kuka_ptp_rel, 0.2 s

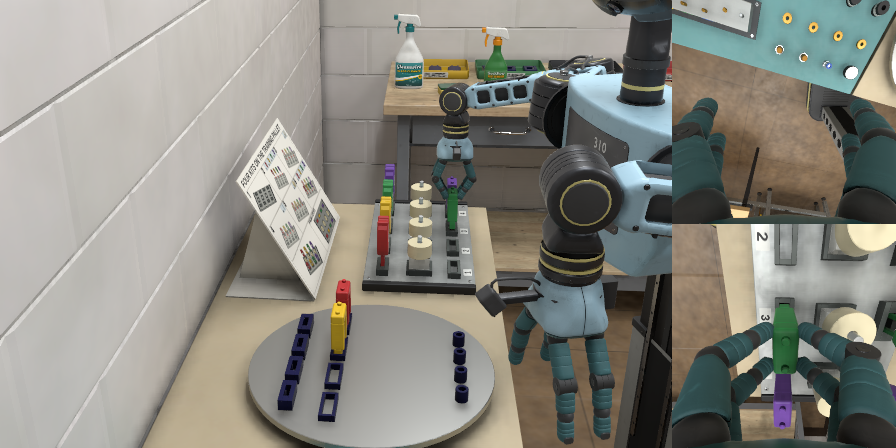R joints 95 134 -108 99 88 -78 -21, 132 -623 110, 2 8 -100, 97 -24 0, 18, tips 19 -15 131, 19 19 131, -19 18 131, -19 -17 131. L joints 25 109 -12 110 -69 96 -75, 358 442 338, 0 0 -100, 0 -100 0, 112, tips 19 66 131, 19 -66 131, -19 -66 131, -19 66 131. Torso joints 798. Base. Camera 688 1088 843, -14 -90 -42, -99 16 -2

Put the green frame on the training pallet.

R: PTP_REL {A1 -0.11, A2 0.33, A3 -0.39, A4 0.82, A5 -0.81, A6 0.93, A7 0.67}
R: GRIP(3.4)
